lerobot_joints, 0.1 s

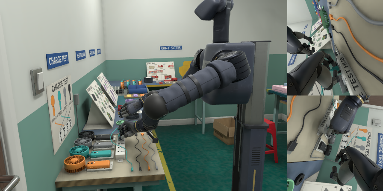R joints 19 48 -46 120 -6 -45 -12, 550 -205 117, 78 -39 -49, 45 89 0, 6, tips 17 32 106, 18 63 108, 6 43 75, -10 40 66, -21 39 59. L joints 68 17 -116 94 -20 -50 37, 559 -53 44, 87 10 -48, -11 99 0, 4, tips 17 -34 106, 19 -60 108, 6 -45 62, -10 -43 55, -22 -42 51. Torso joints 711. Base. Camera 397 1113 521, 1 -98 -21, -100 -1 -3
{"right_j1.pos": 18.5, "right_j2.pos": 48.3, "right_j3.pos": -45.7, "right_j4.pos": 120.0, "right_j5.pos": -5.9, "right_j6.pos": -45.4, "right_j7.pos": -12.5, "right_grip.pos": 7, "right_thumb_x.pos": 17.3, "right_thumb_y.pos": 31.5, "right_thumb_z.pos": 106.1, "right_index_x.pos": 17.9, "right_index_y.pos": 62.8, "right_index_z.pos": 107.8, "right_middle_x.pos": 6.0, "right_middle_y.pos": 43.2, "right_middle_z.pos": 74.6, "right_ring_x.pos": -9.7, "right_ring_y.pos": 40.2, "right_ring_z.pos": 65.7, "right_little_x.pos": -21.5, "right_little_y.pos": 39.1, "right_little_z.pos": 59.5, "left_j1.pos": 68.3, "left_j2.pos": 16.5, "left_j3.pos": -116.0, "left_j4.pos": 94.4, "left_j5.pos": -19.8, "left_j6.pos": -49.8, "left_j7.pos": 36.7, "left_grip.pos": 4, "left_thumb_x.pos": 16.6, "left_thumb_y.pos": -33.7, "left_thumb_z.pos": 105.7, "left_index_x.pos": 18.6, "left_index_y.pos": -59.9, "left_index_z.pos": 107.9, "left_middle_x.pos": 6.3, "left_middle_y.pos": -45.3, "left_middle_z.pos": 62.1, "left_ring_x.pos": -10.1, "left_ring_y.pos": -42.9, "left_ring_z.pos": 55.4, "left_little_x.pos": -21.9, "left_little_y.pos": -42.1, "left_little_z.pos": 50.6, "t1.pos": 710.5, "forward.pos": 0.0, "left.pos": 0.0, "turn_left.pos": 0.0}

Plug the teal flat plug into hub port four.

{"right_j1.pos": 18.7, "right_j2.pos": 48.2, "right_j3.pos": -45.8, "right_j4.pos": 119.8, "right_j5.pos": -5.7, "right_j6.pos": -45.4, "right_j7.pos": -12.6, "right_grip.pos": 7, "right_thumb_x.pos": 17.2, "right_thumb_y.pos": 31.5, "right_thumb_z.pos": 106.1, "right_index_x.pos": 17.5, "right_index_y.pos": 62.2, "right_index_z.pos": 107.8, "right_middle_x.pos": 5.9, "right_middle_y.pos": 43.2, "right_middle_z.pos": 74.7, "right_ring_x.pos": -9.7, "right_ring_y.pos": 40.2, "right_ring_z.pos": 65.8, "right_little_x.pos": -20.7, "right_little_y.pos": 39.3, "right_little_z.pos": 59.3, "left_j1.pos": 67.3, "left_j2.pos": 16.4, "left_j3.pos": -116.2, "left_j4.pos": 93.2, "left_j5.pos": -20.7, "left_j6.pos": -49.2, "left_j7.pos": 37.3, "left_grip.pos": 0, "left_thumb_x.pos": 20.9, "left_thumb_y.pos": -52.7, "left_thumb_z.pos": 94.9, "left_index_x.pos": 22.5, "left_index_y.pos": -41.1, "left_index_z.pos": 95.3, "left_middle_x.pos": 6.3, "left_middle_y.pos": -44.9, "left_middle_z.pos": 62.4, "left_ring_x.pos": -10.1, "left_ring_y.pos": -42.6, "left_ring_z.pos": 55.8, "left_little_x.pos": -21.5, "left_little_y.pos": -42.1, "left_little_z.pos": 50.8, "t1.pos": 710.0, "forward.pos": 0.0, "left.pos": 0.0, "turn_left.pos": 0.0}
